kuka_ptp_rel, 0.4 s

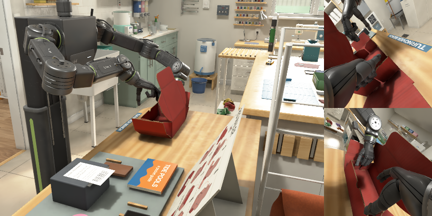R joints 71 45 -88 126 36 -60 57, 454 -41 125, 11 8 -99, 81 57 14, 69, tips 13 -2 105, 20 80 105, 6 80 105, -8 34 55, -18 33 50. L joints 63 41 -79 83 104 -59 -61, 508 121 40, -2 -2 -100, 1 100 -2, 0, tips 54 -80 67, 18 -42 59, 5 -42 62, -10 -39 58, -24 -38 51. Torso joints 760. Base. Camera 879 -1169 535, -29 89 -34, 95 31 2

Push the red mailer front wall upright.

R: PTP_REL {A1 -11.58, A2 7.31, A3 4.82, A4 1.84, A5 -24.22, A6 15.43, A7 7.27}
L: SET_index({index_x -0.6, index_y -0.5, index_z 1.0})
L: SET_ring({ring_x 0.4, ring_y 0.3, ring_z -1.0})
